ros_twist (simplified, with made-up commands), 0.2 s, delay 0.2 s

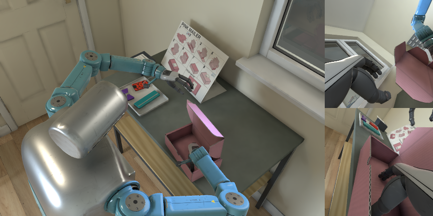R 487 -57 16, 2 1 -100, 63 78 2, 94, tips 17 -6 123, 21 102 125, 4 104 125. L 618 158 227, 38 -67 -63, -14 63 -76, 50, tips 15 -14 124, 21 -79 125, 4 -79 125. Base. Camera -59 -551 1173, 41 54 -74, 80 -61 0

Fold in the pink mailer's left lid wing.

right_twist: {linear: {x: 0.000, y: 0.000, z: 0.000}, angular: {x: 0.00, y: 0.00, z: 0.00}}
right_gripper: {position: 0.094}
right_thumb: {thumb_x: -0.005, thumb_y: 0.000, thumb_z: 0.000}
right_index: {index_x: 0.000, index_y: 0.000, index_z: 0.000}
right_middle: {middle_x: 0.000, middle_y: 0.000, middle_z: 0.000}
left_twist: {linear: {x: 0.069, y: -0.001, z: -0.047}, angular: {x: -0.03, y: 0.89, z: 0.30}}
left_gripper: {position: 0.050}
left_thumb: {thumb_x: 0.000, thumb_y: 0.000, thumb_z: 0.000}
left_index: {index_x: 0.000, index_y: 0.000, index_z: 0.000}
left_middle: {middle_x: 0.000, middle_y: 0.000, middle_z: 0.000}
cmd_vel: {linear: {x: 0.000, y: 0.000}, angular: {z: 0.00}}
